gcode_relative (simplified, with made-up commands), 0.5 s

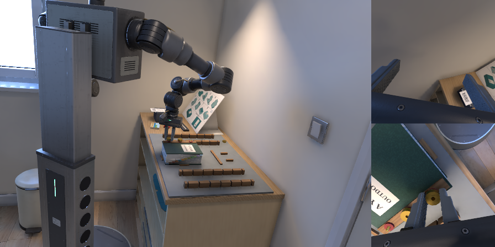R 334 -241 97, 0 0 -100, -20 98 0, 23. L 584 342 435, 85 20 -49, 24 -97 2, 110. Base. Camera -857 -837 652, 87 37 -33, 43 -89 12

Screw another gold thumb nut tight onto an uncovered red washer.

T1 G91 G1 X0.2 Y-0.2 Z0.2 A0.1 B0.0 C50.6 S32.8
